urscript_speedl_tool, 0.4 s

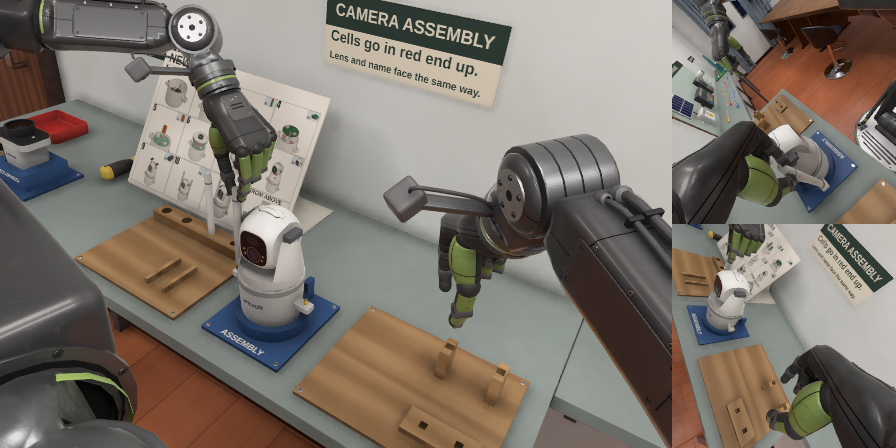R 150 371 432, 1 100 0, -3 0 100, 24, tips 15 20 125, 15 74 126, 6 44 74, -10 41 66, -21 39 59. L -115 402 678, 0 100 0, -71 0 70, 2, tips 15 -34 124, 16 -57 126, 7 -45 62, -10 -43 56, -22 -42 51. Base. Camera 608, 4 55 83, 100 -7 0

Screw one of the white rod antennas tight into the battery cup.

speedl(in_tool([-0.001, 0.000, 0.000, 0.00, 0.00, 0.00]), a=5) # right
rq_move(191) # right
set_thumb([0.000, 0.000, 0.000]) # right
set_index([0.000, 0.000, 0.000]) # right
set_middle([0.000, 0.000, 0.000]) # right
set_ring([0.000, 0.000, 0.000]) # right
set_little([0.000, 0.000, 0.000]) # right
speedl(in_tool([0.001, -0.002, 0.000, 0.01, -0.01, 2.04]), a=5) # left
rq_move(254) # left
set_thumb([0.000, 0.000, 0.000]) # left
set_index([0.000, 0.000, 0.000]) # left
set_middle([0.000, 0.000, 0.000]) # left
set_ring([0.000, 0.000, 0.000]) # left
set_little([0.000, 0.000, 0.000]) # left
set_base([0.000, 0.000, 0.000])
